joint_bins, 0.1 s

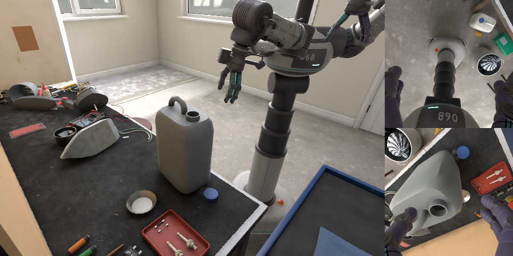R joints 99 -19 -103 74 -102 97 111, 387 -328 326, -1 -23 -97, 98 19 -5, 61, tips 0 -37 96, 8 36 97, -8 36 97. L joints 135 9 84 79 134 100 -18, 276 -3 437, 0 0 -100, 0 -100 0, 83, tips 0 50 96, 8 -49 97, -8 -49 97. Torso joints 324. Camera 891 -415 528, -85 2 -52, 1 100 2

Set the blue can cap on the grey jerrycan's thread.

119 134 132 108 131 122 163 191 128 128 128 128 128 128 128 128 128 128 128 128 128 128 128 128 255 128 128 128 128 128 128 128 128 128 128
